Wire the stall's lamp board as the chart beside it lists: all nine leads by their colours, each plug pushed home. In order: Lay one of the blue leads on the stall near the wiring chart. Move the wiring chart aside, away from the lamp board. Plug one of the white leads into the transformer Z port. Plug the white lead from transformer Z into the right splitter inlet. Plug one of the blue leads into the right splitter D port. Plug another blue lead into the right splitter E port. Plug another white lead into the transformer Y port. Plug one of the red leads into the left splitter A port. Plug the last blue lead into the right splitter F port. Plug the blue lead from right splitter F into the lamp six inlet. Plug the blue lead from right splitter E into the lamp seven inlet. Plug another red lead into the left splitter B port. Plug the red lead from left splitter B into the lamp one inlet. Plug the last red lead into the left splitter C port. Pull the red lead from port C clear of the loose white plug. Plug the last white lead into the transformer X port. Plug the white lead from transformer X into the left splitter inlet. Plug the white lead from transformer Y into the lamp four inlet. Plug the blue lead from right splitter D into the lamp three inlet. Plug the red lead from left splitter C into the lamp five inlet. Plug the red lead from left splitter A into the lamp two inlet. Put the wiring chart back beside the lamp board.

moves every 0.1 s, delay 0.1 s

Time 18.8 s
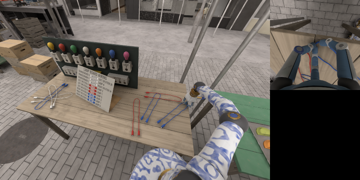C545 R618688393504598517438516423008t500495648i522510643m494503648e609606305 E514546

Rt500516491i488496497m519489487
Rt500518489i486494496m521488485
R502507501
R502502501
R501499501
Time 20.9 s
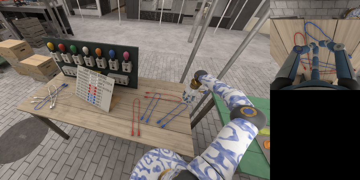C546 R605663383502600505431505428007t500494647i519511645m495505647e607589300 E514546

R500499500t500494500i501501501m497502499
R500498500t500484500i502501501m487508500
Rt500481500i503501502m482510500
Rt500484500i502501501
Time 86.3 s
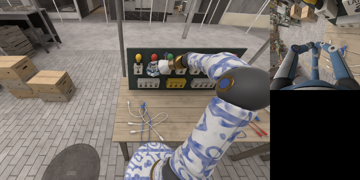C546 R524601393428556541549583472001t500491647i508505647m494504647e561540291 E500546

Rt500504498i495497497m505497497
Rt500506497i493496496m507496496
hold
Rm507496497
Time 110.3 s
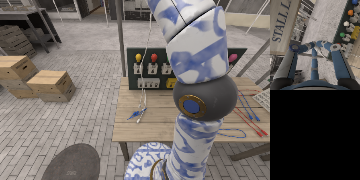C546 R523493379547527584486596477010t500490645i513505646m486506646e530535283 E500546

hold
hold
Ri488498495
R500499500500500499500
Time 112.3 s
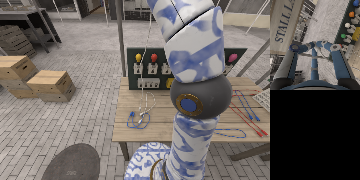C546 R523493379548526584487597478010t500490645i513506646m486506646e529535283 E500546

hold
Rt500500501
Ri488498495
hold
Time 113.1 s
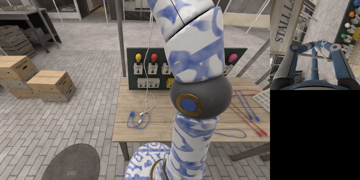C546 R523493379548526584487597478010t500490645i513505646m486506646e529535283 E500546

hold
hold
hold
hold
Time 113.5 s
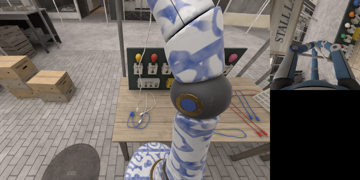C546 R523493379548526584487597478010t500490645i513505646m486506646e529535283 E500546

hold
hold
hold
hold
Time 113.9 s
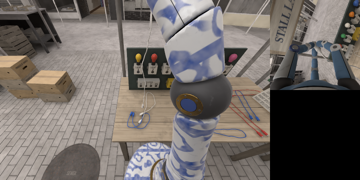C546 R523493379548526584487597478010t500490645i513505646m486506646e529535283 E500546

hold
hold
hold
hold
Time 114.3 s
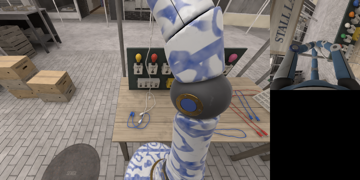C546 R523493379548526584487597478010t500490645i513505646m486506646e529535283 E500546

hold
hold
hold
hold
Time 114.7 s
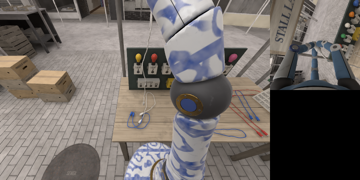C546 R523493379548526584487597478010t500490645i513505646m486506646e529535283 E500546

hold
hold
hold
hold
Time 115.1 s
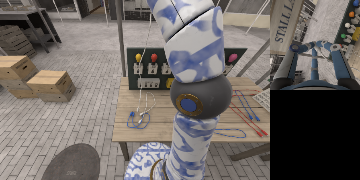C546 R523493379548526584487597478010t500490645i513505646m486506646e529535283 E500546

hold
Rm511497494
hold
Rm511497495
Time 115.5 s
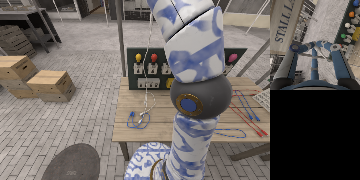C546 R523493379548526584487597478010t500490645i513505646m486506646e529535283 E500546

hold
hold
hold
Rm512497494
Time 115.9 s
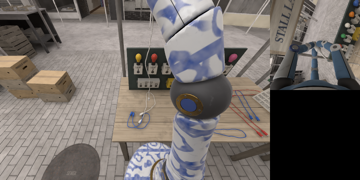C546 R523493379548526584487597478010t500490645i513505646m486506646e529535283 E500546

hold
Rm512497495
hold
hold
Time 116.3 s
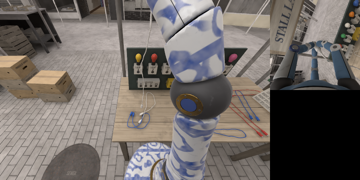C546 R523493379548526584487597478010t500490645i513505646m486506646e529535283 E500546

hold
hold
hold
hold
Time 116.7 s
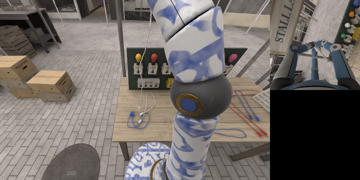C546 R523493379548526584487597478010t500490645i513505646m486506646e529535283 E500546

hold
hold
Ri489498495
hold
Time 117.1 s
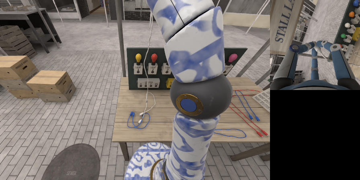C546 R523493379548526584487597478010t500490645i513505646m486506646e529535283 E500546

hold
hold
hold
hold
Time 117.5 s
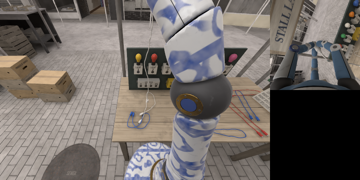C546 R523493379548526584487597478010t500490645i513505646m486506646e529535283 E500546

hold
Rt500501499
hold
hold
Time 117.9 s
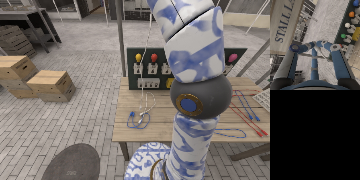C546 R523493379548526584487597478010t500490645i513505646m486506646e529535283 E500546

hold
B500494500
B499484500
B499472500
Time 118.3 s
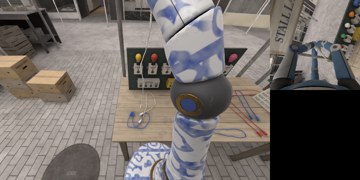C546 R523493379548526584488597478010t500490645i513505646m486506646e530535283 E500546

B499462501
B499455501
B498450501
B498447500
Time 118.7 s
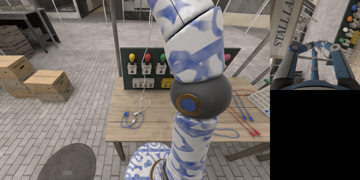C546 R523493379548526584487597478010t500490645i513505646m486506646e532535283 E500546

B498448501
B498452501
B498458500
B499467500
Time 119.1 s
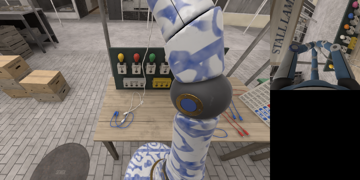C546 R523493379548526584487597478010t500490645i513505646m486506646e529535283 E500546

B499479500
B500491500
hold
hold
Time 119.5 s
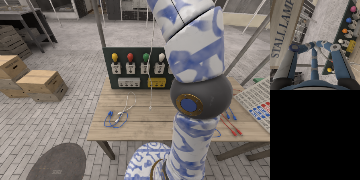C545 R523493379548526584487597478010t500490645i513505646m486506646e529535283 E500546

hold
hold
Rt499500500
hold
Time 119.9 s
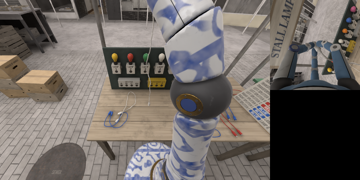C546 R523493379548526584487597478010t500490645i513505646m486506646e529535283 E500546

hold
hold
hold
hold
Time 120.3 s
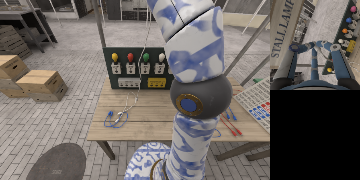C546 R523493379548526584487597478010t500490645i513505646m486506646e529535283 E500546

R501500500
R503502502
R507506504499501501500
R511509507498501502500
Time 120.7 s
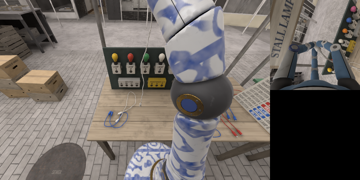C546 R524494380548526584487597477010t500490645i513505646m486506646e530535282 E500546

R514512509497501502500
R518514510496501502500e512499501
R521516510496501502500e515499501
R525517510496501503500e515500499
